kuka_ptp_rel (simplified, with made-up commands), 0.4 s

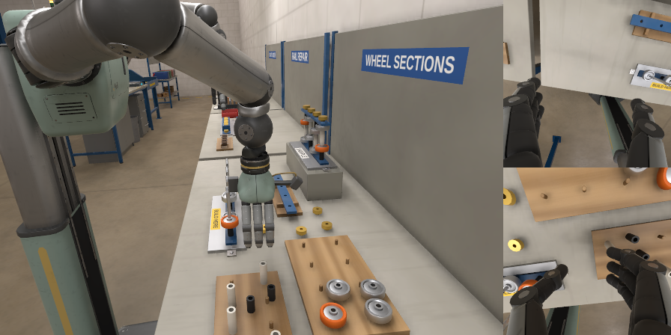R joints 105 58 -125 118 -67 -3 -114, 436 -317 111, 0 0 -100, -17 -99 0, 57, tips 0 -38 145, 23 36 147, 0 37 147, -23 36 147. L joints 147 57 -140 125 -75 23 -121, 424 329 302, 1 0 -100, 0 -100 0, 126, tips 0 76 145, 23 -74 147, 0 -74 147, -23 -74 147. Torso joints 845. Base. Camera 332 -915 488, 15 93 -35, 98 -17 -5

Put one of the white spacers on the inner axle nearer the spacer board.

R: PTP_REL {A1 -2.98, A2 6.77, A3 2.16, A4 -3.27, A5 -0.91, A6 -1.12, A7 -8.75}
R: GRIP(57.6)
L: PTP_REL {A1 -0.05, A2 -0.02, A3 -0.01, A4 -0.02, A5 0.03, A6 -0.03, A7 0.00}
